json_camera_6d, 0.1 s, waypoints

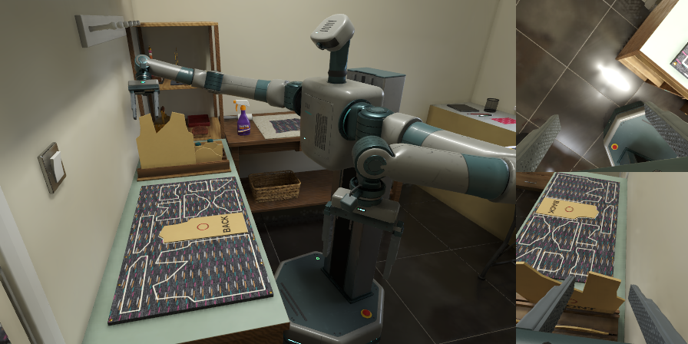R -493 -248 1402, 15 96 -26, -98 10 -18, 82. L 225 204 733, 1 90 44, -85 -23 48, 128. Base. Camera 679, -1 -90 -44
{"right": {"position": [-0.493, -0.248, 1.402], "rotation": [0.150, -0.278, -0.949, -0.978, 0.101, -0.184], "gripper": 0.082}, "left": {"position": [0.225, 0.204, 0.733], "rotation": [-0.529, 0.375, -0.761, -0.848, -0.225, 0.479], "gripper": 0.128}, "base": [0.000, 0.000, 0.000]}

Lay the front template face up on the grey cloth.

{"right": {"position": [-0.488, -0.213, 1.393], "rotation": [0.149, -0.281, -0.948, -0.978, 0.100, -0.183], "gripper": 0.082}, "left": {"position": [0.225, 0.204, 0.733], "rotation": [-0.531, 0.374, -0.760, -0.847, -0.226, 0.481], "gripper": 0.128}, "base": [0.000, 0.000, 0.000]}
